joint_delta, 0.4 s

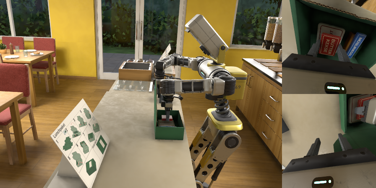R joints 83 59 -84 126 87 -92 67, 351 -211 172, 0 0 -100, 1 100 0, 59. L joints 88 3 -109 105 83 -72 102, 303 -52 71, 0 0 -100, 3 100 0, 54. Torso joints 416. Base. Camera 511 1403 762, -2 -94 -34, -100 1 3

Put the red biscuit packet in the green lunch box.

R501500492500497506500500 L481491464482475533502494 T503 B500500500
